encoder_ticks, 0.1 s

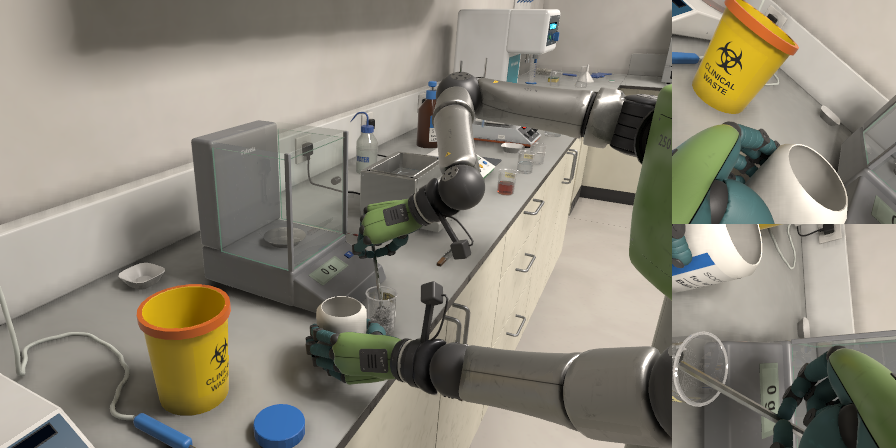R joints 97 32 -110 116 37 -93 66, 548 -158 1013, 19 -57 -80, 97 23 7, 0, tips 18 37 106, 19 52 108, 7 45 63, -10 43 56, -22 42 51. L joints 79 38 -115 98 -42 -32 -152, 605 11 965, 23 -93 -27, -97 -24 1, 72, tips 15 -4 124, 21 -91 125, 4 -91 125, -12 -90 122, -27 -87 109. Camera 623 745 1448, -1 -92 -38, -100 1 0
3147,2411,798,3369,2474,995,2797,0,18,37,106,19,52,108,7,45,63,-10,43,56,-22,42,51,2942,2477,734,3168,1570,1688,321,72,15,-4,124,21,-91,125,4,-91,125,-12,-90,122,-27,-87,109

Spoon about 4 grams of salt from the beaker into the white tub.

3142,2483,814,3390,2479,1082,2819,0,19,52,97,22,37,98,7,45,63,-10,43,56,-21,41,51,2943,2477,734,3169,1571,1687,320,56,16,-34,121,21,-72,125,4,-81,124,-12,-84,122,-27,-86,109
